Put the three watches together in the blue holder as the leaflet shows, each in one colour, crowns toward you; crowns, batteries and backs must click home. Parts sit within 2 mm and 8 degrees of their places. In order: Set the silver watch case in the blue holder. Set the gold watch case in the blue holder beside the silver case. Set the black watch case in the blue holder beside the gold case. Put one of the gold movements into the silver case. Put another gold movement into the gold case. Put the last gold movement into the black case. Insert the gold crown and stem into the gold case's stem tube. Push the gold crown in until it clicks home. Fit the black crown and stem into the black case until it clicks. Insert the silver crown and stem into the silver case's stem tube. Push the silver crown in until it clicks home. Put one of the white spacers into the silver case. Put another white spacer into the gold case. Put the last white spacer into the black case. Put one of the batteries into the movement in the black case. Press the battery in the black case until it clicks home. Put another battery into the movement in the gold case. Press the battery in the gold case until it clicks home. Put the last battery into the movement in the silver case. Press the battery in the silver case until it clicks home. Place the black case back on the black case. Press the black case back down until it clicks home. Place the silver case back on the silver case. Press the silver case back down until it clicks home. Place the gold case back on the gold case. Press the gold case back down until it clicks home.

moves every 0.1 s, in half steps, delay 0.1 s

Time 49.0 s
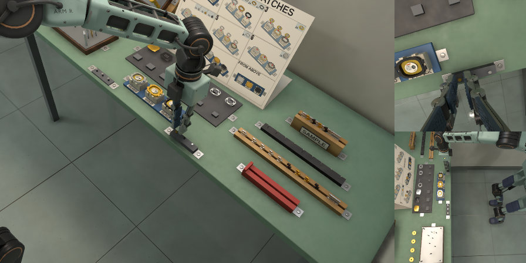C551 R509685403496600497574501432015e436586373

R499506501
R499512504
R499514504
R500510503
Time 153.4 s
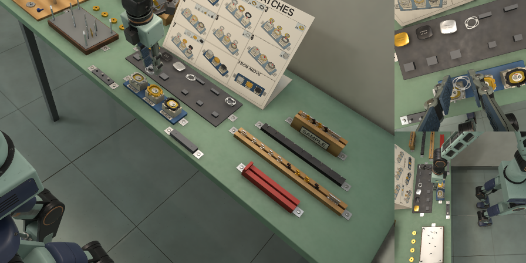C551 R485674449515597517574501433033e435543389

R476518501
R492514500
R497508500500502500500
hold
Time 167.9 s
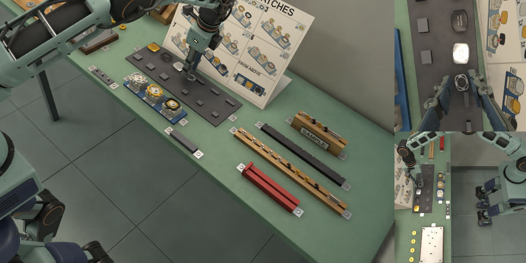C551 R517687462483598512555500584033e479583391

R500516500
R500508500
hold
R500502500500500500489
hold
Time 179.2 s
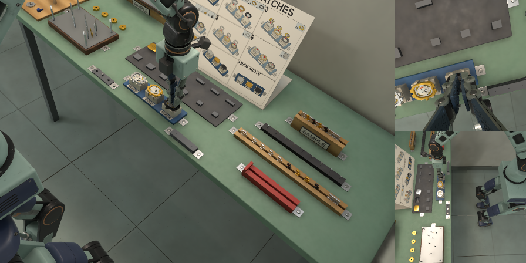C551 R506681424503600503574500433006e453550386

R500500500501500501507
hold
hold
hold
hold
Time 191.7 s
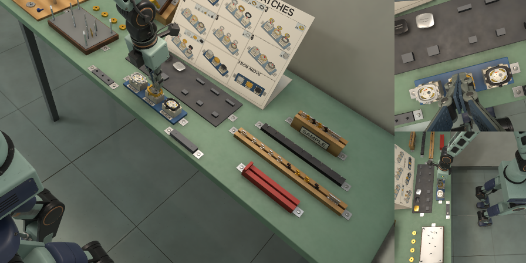C551 R492680437520595523574501433000e442543385

hold
R500502500
R501500499500500500500
R500500500
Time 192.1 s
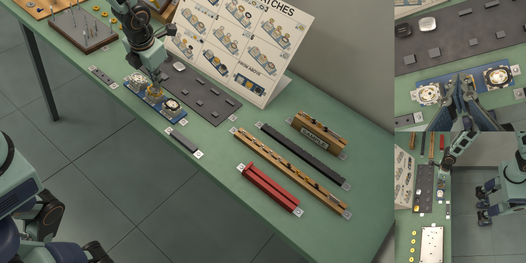C551 R492680437521595523574501433000e441542385

R499502499
R497508497
R497510497
R499508499
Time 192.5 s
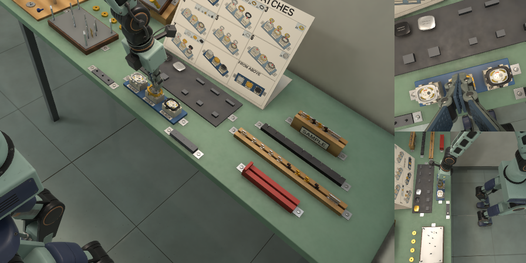C551 R492681437521595523574501433000e441543385

R500506500
R500508500
R500508500
hold
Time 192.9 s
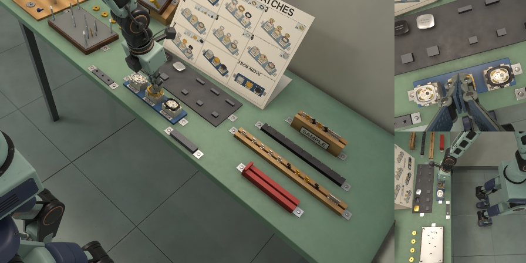C551 R492682437521595523574501433000e442543385

R499506499499500501500
hold
hold
hold
R500492500
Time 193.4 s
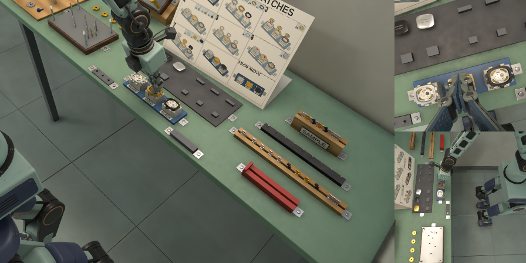C551 R492682437520595523574501433000e442544386

R496480501499500501510
R480468511497500503514
R460466522493500507500
R438474536490500510500
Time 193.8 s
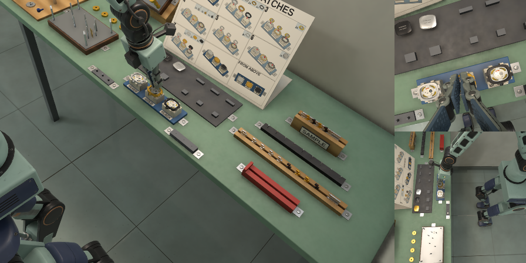C551 R490679437519596522574501433009e439542385

R421486542489500511500
R413494546489500508500
R411502549489500508500
R412510550490500510500
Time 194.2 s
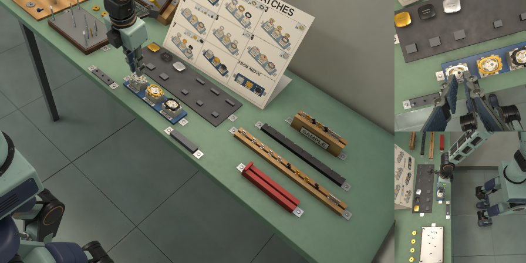C551 R474674446512598515574501432014e429541389

R415514548490500510500
R413522546490500510500
R418528545490500510500
R438532534493500510500
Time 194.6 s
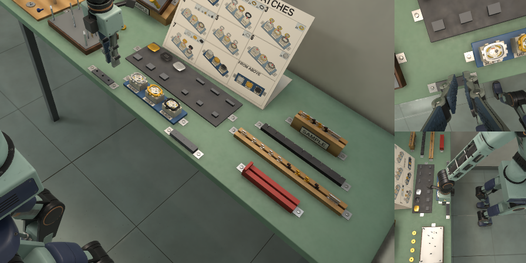C551 R455677456506600506574500432014e422545398

R462532521494500508500
R479526510
R491518506500500503500
hold
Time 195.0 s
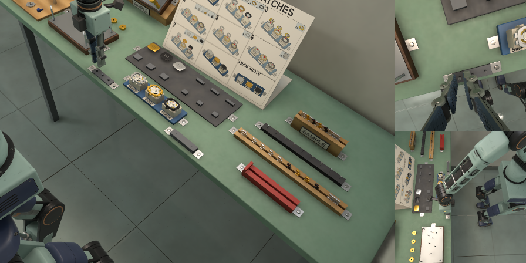C551 R444684462500600501574501432014e421551406

hold
hold
R500500500
R500502500
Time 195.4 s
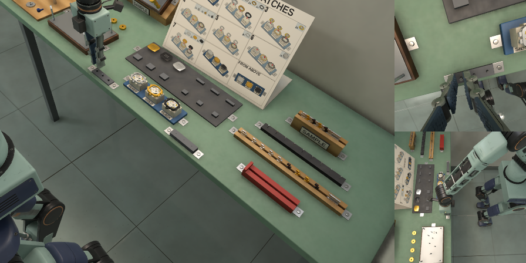C551 R444685462500600501573501432014e422551406

R499510499
R497520497497500500500
R499522499
R499516501500500500500
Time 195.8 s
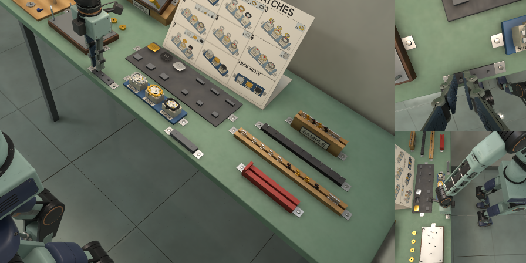C551 R444688462500600500573500432014e422552407

hold
R500502500
hold
R500500500500500500493
hold
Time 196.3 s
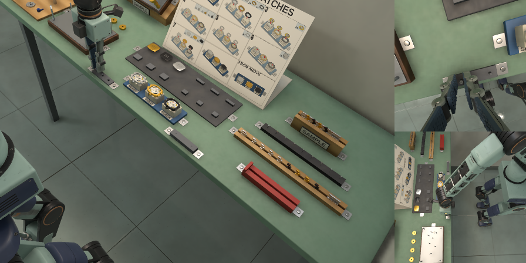C551 R444689462500600501573501432014e422553408

hold
hold
hold
hold
R500486500
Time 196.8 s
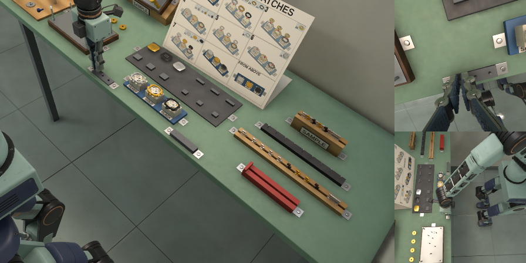C551 R444689462500600501573501432006e422553408

R503472500
R514462494
R530458487
R550460479
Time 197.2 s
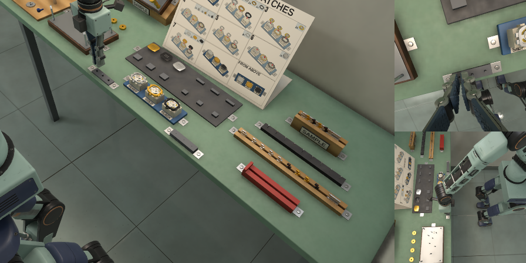C551 R446683461500600501573501432006e422550405

R568466472
R579478467
R581488468
R584496468
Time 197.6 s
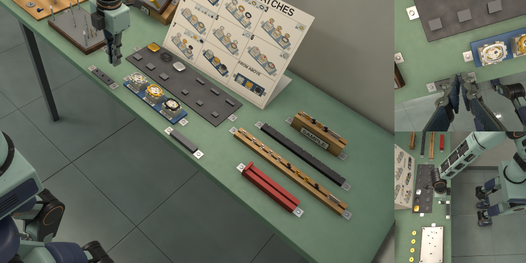C551 R461677455500600501573501432006e427547400

R581504468
R562510475
R541514482
R520514492
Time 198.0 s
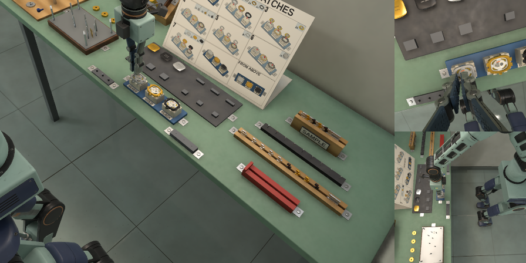C551 R476678449499600501573501432006e436548397

R510512496
R503506500
hold
hold
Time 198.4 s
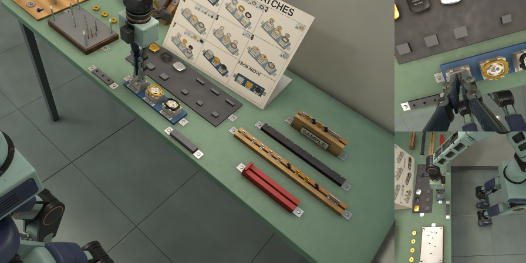C551 R478680448500600501573501432006e438550398

R501506501
R503510500
R503512500
R500508500
hold
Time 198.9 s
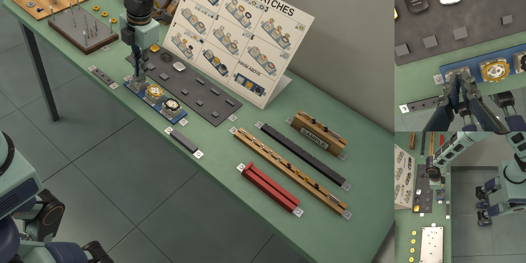C551 R479681448500600501573501432006e439551399

R500500500
hold
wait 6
R500500500500500500507
hold
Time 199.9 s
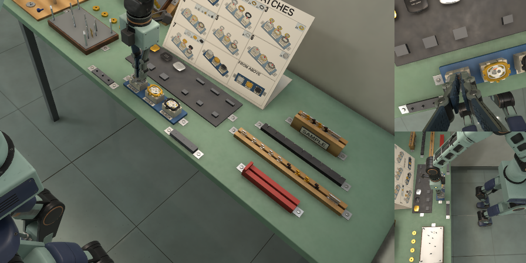C551 R479682448500600501573501432006e439551399

hold
hold
R500498500
R500496500
R501494501506500494487
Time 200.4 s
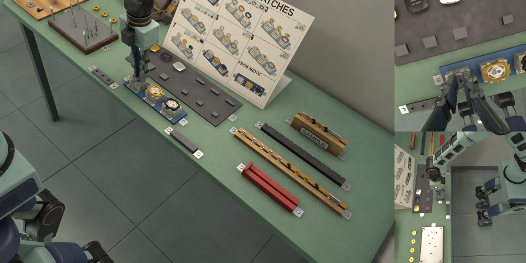C551 R479682448500600501573501432013e439551399

R501496504516500485500
R499496504523500478500
R499494504524500476500
R499494504520500480500
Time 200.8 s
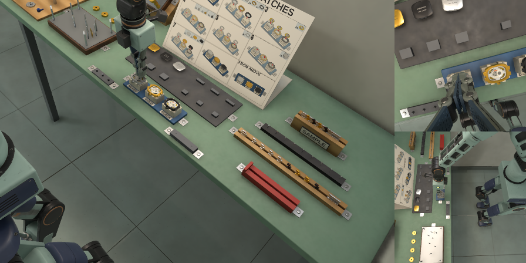C551 R479681449512598513573500432000e433545394

R500498503
hold
hold
hold
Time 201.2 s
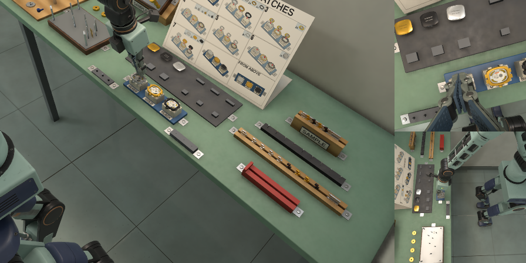C551 R479680450518596519573500432000e432544394

R497504497
R497508497
R497508497501500501500
R499506499
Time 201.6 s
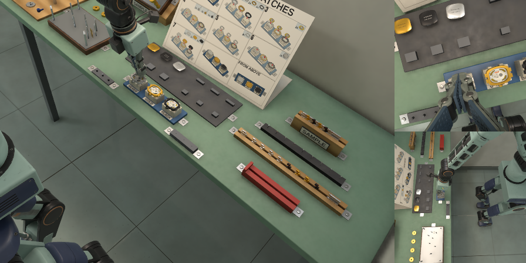C551 R478681449518597519573500432000e432544394

R500508500
R499510501
hold
hold
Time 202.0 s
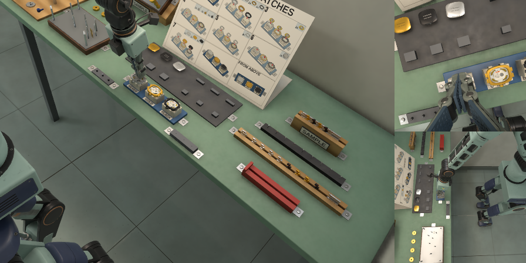C551 R478682449517596520573501432000e433545394

hold
hold
hold
R499502501
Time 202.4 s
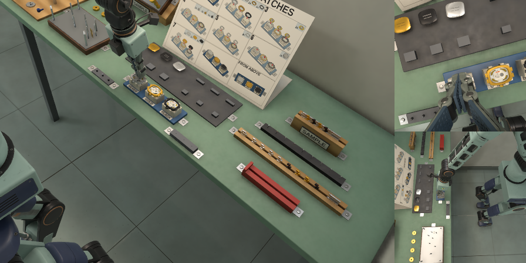C551 R478682449517596520573501432000e433545394

R499496501
R501492501
R503490503
R503494503
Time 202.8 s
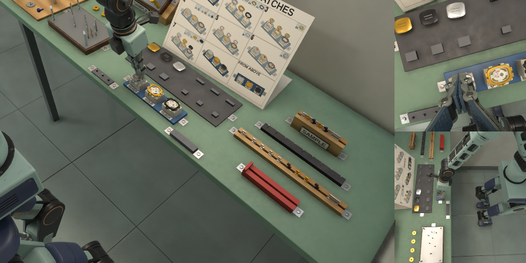C551 R478681449517597520573501432000e433544394

hold
hold
R499502499
R497506497
R497508497
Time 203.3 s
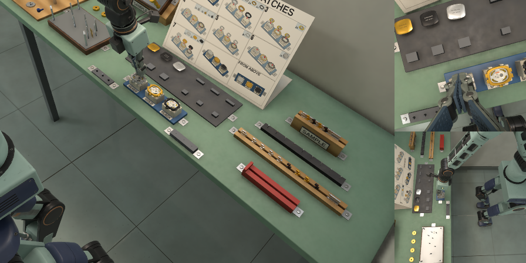C551 R479681449517597520573501432000e432544393

R499506499
R500504500
hold
R499502499
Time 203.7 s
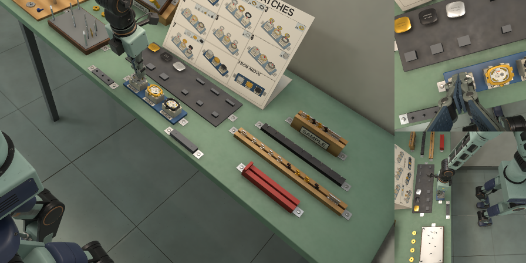C551 R478682449517596520573501432000e433545394

R499502496
R501502496
R507502501
R504500507
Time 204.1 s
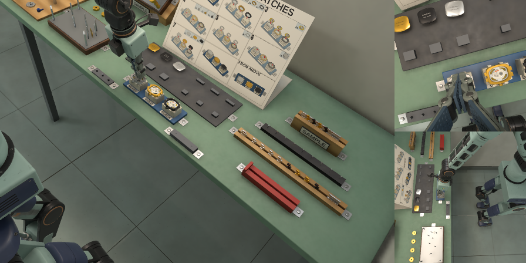C551 R479682449517597520573501432000e433545394

R497500508
R493500504
R493500499
hold
